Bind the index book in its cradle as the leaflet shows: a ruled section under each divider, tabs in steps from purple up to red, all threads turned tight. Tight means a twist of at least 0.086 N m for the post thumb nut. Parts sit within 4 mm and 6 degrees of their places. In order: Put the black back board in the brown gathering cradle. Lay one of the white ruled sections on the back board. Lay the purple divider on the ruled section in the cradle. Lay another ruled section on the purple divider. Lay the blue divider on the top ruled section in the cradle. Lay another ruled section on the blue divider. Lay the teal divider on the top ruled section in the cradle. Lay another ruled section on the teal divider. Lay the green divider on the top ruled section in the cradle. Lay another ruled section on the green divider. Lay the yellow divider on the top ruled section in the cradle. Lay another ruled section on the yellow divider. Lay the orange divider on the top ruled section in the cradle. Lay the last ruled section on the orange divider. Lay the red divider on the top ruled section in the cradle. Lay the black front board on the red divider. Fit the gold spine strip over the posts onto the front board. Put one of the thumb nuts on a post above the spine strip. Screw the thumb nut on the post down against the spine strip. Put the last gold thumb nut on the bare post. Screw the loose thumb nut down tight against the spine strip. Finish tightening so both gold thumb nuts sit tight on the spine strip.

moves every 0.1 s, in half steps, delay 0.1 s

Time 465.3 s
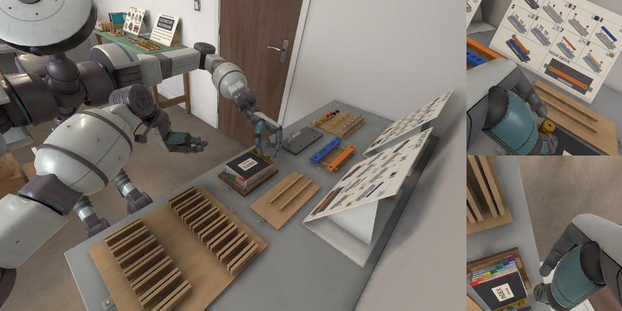C538 R478608404593532520462583541004t521541653i524576654m509554593e400592286 L539625421493562422400499508016t521468653i523416655m509446593e463580568

L500500500
hold
hold
L497500500501496502500
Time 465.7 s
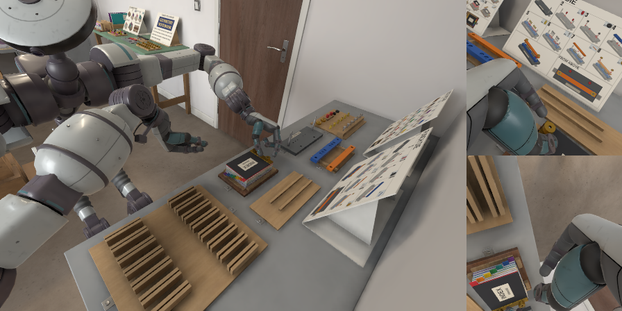C538 R478608404593532520462583541004t521541653i524576654m509554593e400592286 L539625421501561421400500499016t521468653i523416655m509446593e463581568

L496500498501488502500
L496500498500478500500
L493500497500470500500
L490500497500466500500
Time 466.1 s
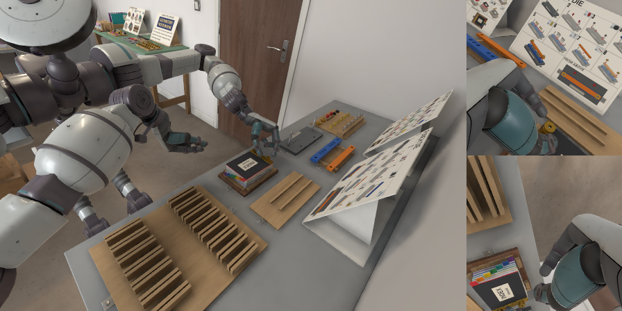C538 R478608404593532520462583541004t521541653i524576654m509554593e400592286 L538625421510562422401499487016t521468653i523416655m509446593e465581566

L491500494502464499500
L491500494502462499500
L493502493500462500500
L494504492500466500500
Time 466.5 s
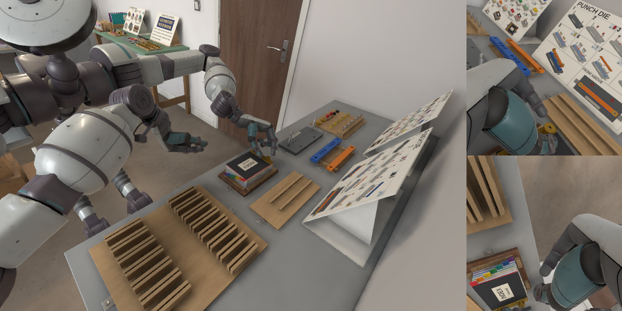C538 R478608404593532520462583541004t521541653i524576654m509554593e400592286 L537625421528562426407500464016t521468653i523416655m509446593e472580562

L496506491502472499500
L500508490503482500500
L504510488501490502500
L504510492
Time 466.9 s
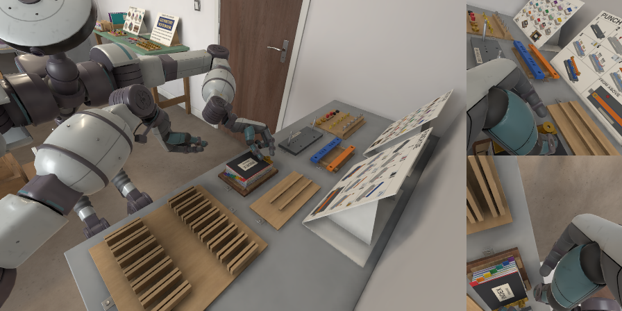C538 R478608404593532520462583541004t521541653i524576654m509554593e400592286 L537626419543561434416500446016t521468653i523416655m509446593e484578551

L504508495502498499500
hold
hold
hold
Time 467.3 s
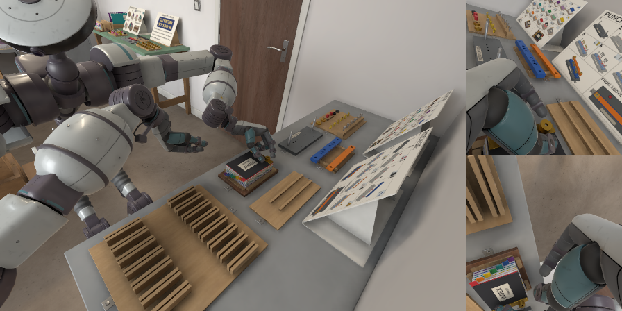C538 R478608404593532520462583541004t521541653i524576654m509554593e400592286 L538627418544562435417500444016t521468653i523416655m509446593e486578550

Lt500497500i500504500
Lt500495500i501505500
Li501505500
Lt500496500i501505500
Lt500496500i500505500
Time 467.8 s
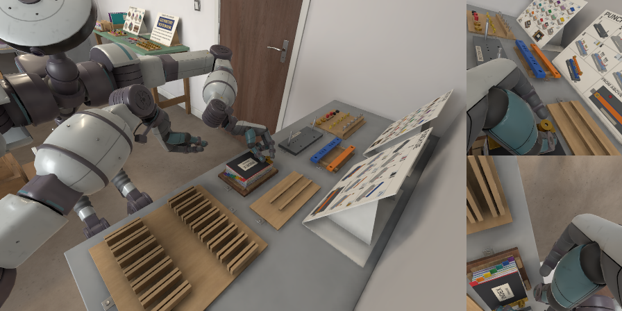C538 R478608404593532520462583541004t521541653i524576654m509554593e400592286 L538627418544562435417500444009t521463653i524421655m509446593e486578550

Lt500496500i500505500
Lt500496500i500501500
Lt500497499i501505499
Lt501487496i502514495m500500497
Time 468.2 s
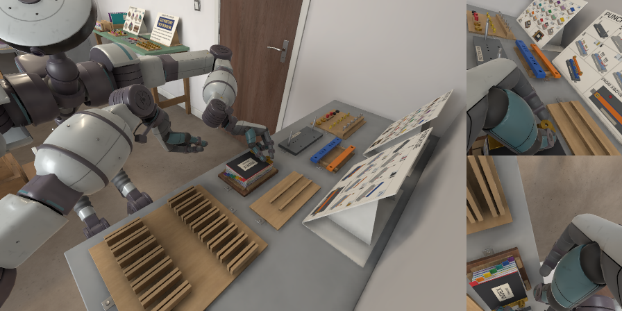C538 R478608404593532520462583541004t521541653i524576654m509554593e400592286 L538627418544562435417500444004t522460653i524425655m509446592e486578550

Lt502479492i504523491m500501496
Lt502476491i504525490
Lt502476491m500500496
Lm500500496
Lt502476492m500500496
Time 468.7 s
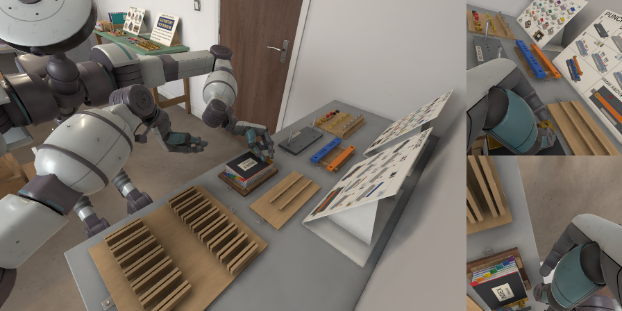C538 R478608404593532520462583541004t521541653i524576654m509554593e400592286 L538627418544562435417500444002t522459653i524426654m509446587e486578550

Lm500500496
hold
Lm500500496
hold
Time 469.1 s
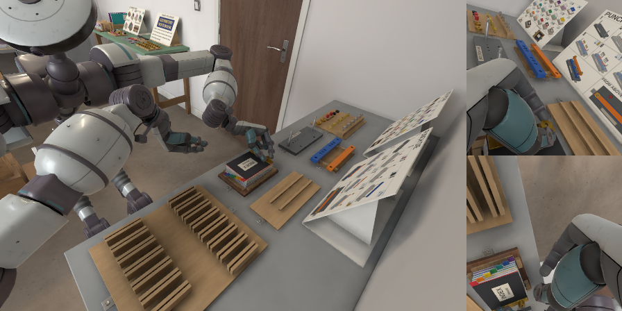C538 R478608404593532520462583541004t521541653i524576654m509554593e400592286 L538627418544562435417500444002t522459653i524426654m509446583e486578550

Lm500499497
L501500502500510500500
L504500502500524500500
L505500504500534500500m500499498
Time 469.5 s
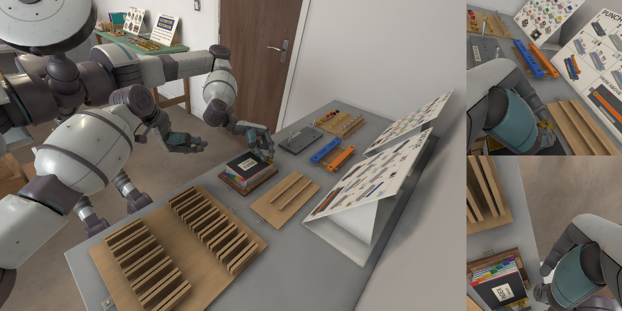C538 R478608404593532520462583541004t521541653i524576654m509554593e400592286 L538627418539562432413500451003t522459653i524426654m509445580e482579553

L507500503500538500500
L506500501500530500500
L501500502498516501500e472510520
hold
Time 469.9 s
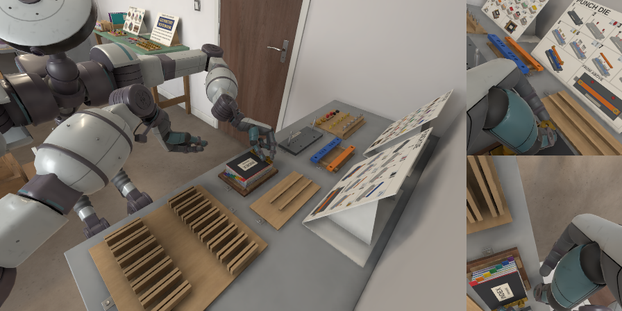C538 R478608404593532520462583541004t521541653i524576654m509554593e400592286 L538627418525562426405500468004t523460653i524426654m509444578e474580560

L499500498
hold
L500500497500508500500
L505500497500524500500
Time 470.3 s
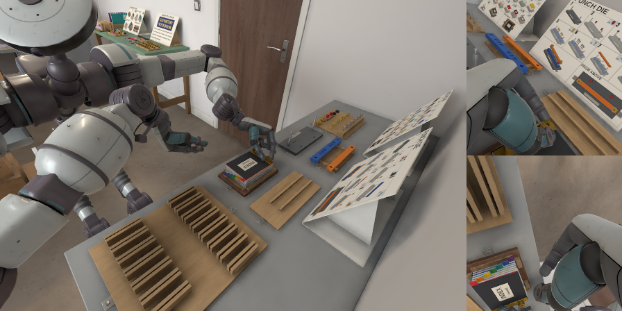C538 R478608404593532520462583541004t521541653i524576654m509554593e400592286 L538627419522562425404500471003t521458653i524426654m509444578e472581562

L507500495500534500500
L505502497500538500500
L503500498499530498500
hold
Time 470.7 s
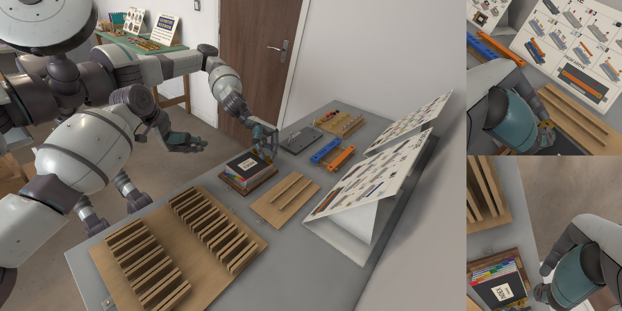C538 R478608404593532520462583541004t521541653i524576654m509554593e400592286 L539627419504562422400500495003t522458653i524426654m509444578e467581565

L500500497500504500500
L499500498
hold
hold
Lt501488496i502512496
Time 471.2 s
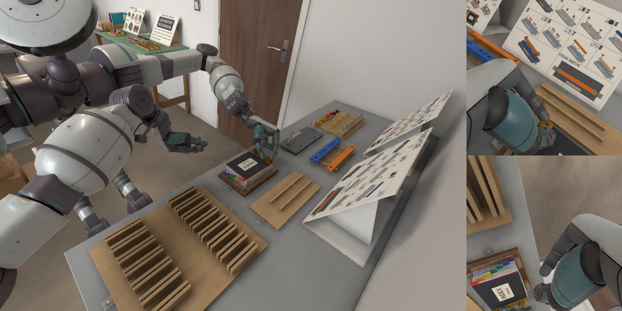C538 R478608404593532520462583541004t521541653i524576654m509554593e400592286 L539627418503562422400500497003t522459653i524426654m509444578e467580565

Lt500499500i500501500
Lt500501500i500499500
hold
Lt500501500i500500499
Lt500501500i500500499
Lt500505500i499496500m500500501
Lt500507500i499493500m500500502
Li499493500m500501508
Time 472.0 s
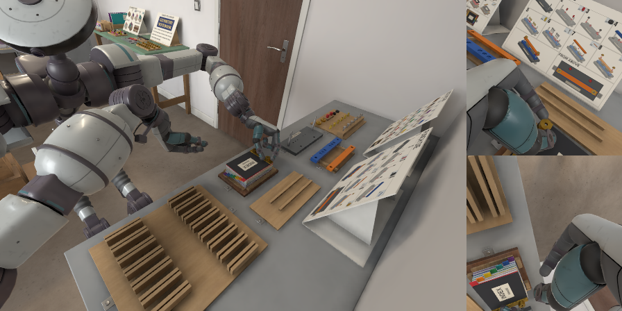C538 R478608404593532520462583541004t521541653i524576654m509554593e400592286 L539627418502562421400500497012t521464653i523420654m509444579e467580565

Lt500503500i500497500
Lm500500507
Lm500500503
Lm500500503
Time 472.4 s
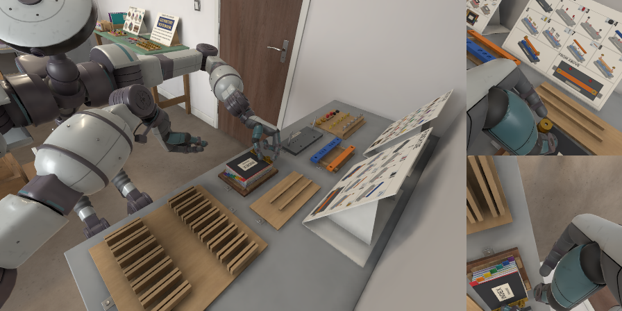C538 R478608404593532520462583541004t521541653i524576654m509554593e400592286 L539627418502562422400500497016t521467653i523417654m509445588e467580565

Lm499500503
hold
Lm500500503
hold
L500500500500494500500m500500502
L497500500500482500500m500500502
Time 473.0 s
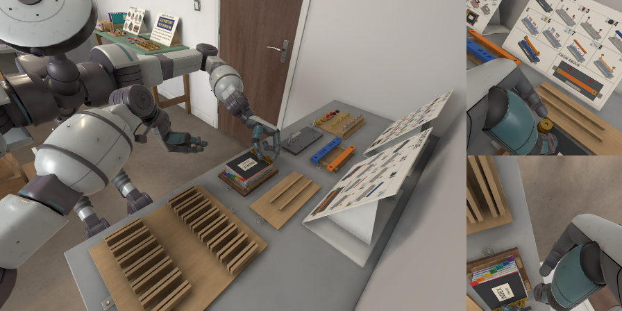C538 R478608404593532520462583541004t521541653i524576654m509554593e400592286 L539627418503562422400500496016t521467653i523417654m509446591e467581565

L494498499500472500500
L493498497500470500500
L495500496499470498500
L495500496500468500500
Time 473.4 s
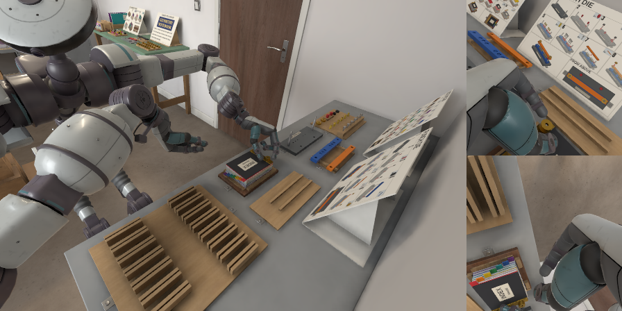C538 R478608404593532520462583541004t521541653i524576654m509554593e400592286 L538627418518562423403500477016t522467653i523417654m509446593e471580562

L495500496500468500500
L497500495502470499500
L497500495502478499500
L499500498500488500500
